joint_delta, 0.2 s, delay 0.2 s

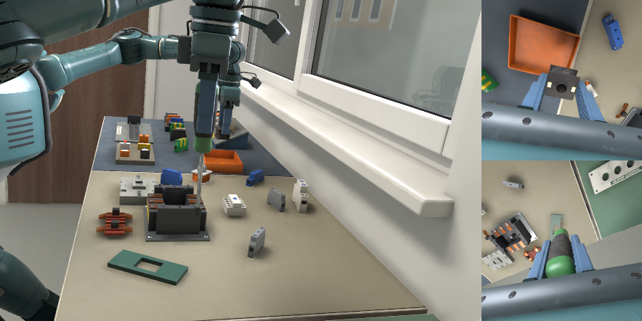R joints 134 46 -105 88 120 -108 -129, 437 -261 272, 0 1 -100, -14 -99 -1, 29. L joints 115 43 -110 71 108 -94 30, 549 315 130, 0 -1 -100, 8 -100 1, 43. Torso joints 244. Base. Camera 377 -850 402, 19 94 -29, 98 -16 12

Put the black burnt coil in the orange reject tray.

R501500500500500499500471 L452515482448482544431494
